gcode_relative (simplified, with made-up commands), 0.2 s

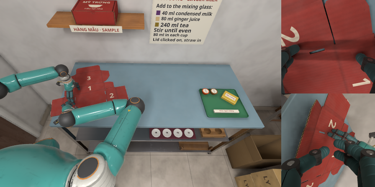R 407 53 113, 58 42 -70, 42 58 70, 7, tips 0 -6 141, 12 18 146, -12 18 146. L 574 119 19, -2 -1 -100, 100 0 -2, 108, tips 0 60 145, 12 -59 146, -12 -72 144. Base. Camera 25 -367 833, 60 3 -80, 7 -100 2

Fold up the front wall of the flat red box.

T1 G91 G1 X-31.1 Y-0.3 Z-7.3 A-0.2 B2.7 C0.0 S17.8
T1 M100 (thumb) 0.0 -9.4 3.2
T2 G91 G1 X0.0 Y0.0 Z0.0 A0.0 B0.0 C0.0 S100.9
T2 M100 (middle) 0.0 4.1 0.4
